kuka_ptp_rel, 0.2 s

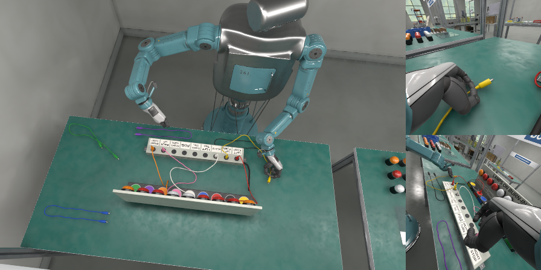R joints -7 64 20 104 99 -78 -31, 368 -404 190, -16 20 -97, 77 64 1, 9, tips 17 30 106, 18 64 108, 6 44 74. L joints 22 10 -42 83 -31 -78 131, 536 167 -4, 58 -17 -80, -28 -96 0, 0, tips 18 -42 104, 19 -52 106, 7 -45 63. Torso joints 353. Base. Camera 925 -192 1293, -42 -1 -91, -11 99 3

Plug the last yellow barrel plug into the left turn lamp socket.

R: PTP_REL {A1 -0.18, A2 -0.04, A3 0.26, A4 0.13, A5 0.00, A6 -0.06, A7 0.03}
R: GRIP(8.7)
L: PTP_REL {A1 0.79, A2 1.33, A3 -0.16, A4 5.81, A5 1.98, A6 -4.71, A7 -2.84}
L: SET_index({index_x 0.0, index_y 0.5, index_z -1.0})
